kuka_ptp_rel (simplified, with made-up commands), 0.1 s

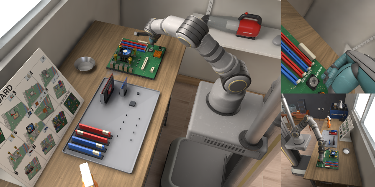R joints -17 43 -52 103 -4 32 72, 451 -272 46, 1 -1 -100, 1 -100 1, 0, tips 17 37 68, 14 41 105, 5 37 62. Torso joints 490. Base. Camera 207 797 926, 18 -63 -76, -95 -31 3

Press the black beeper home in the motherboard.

PTP_REL {A1 0.50, A2 0.12, A3 -0.14, A4 0.85, A5 -0.26, A6 -0.92, A7 -0.50}
SET_index({index_x -0.1, index_y -2.6, index_z -0.9})
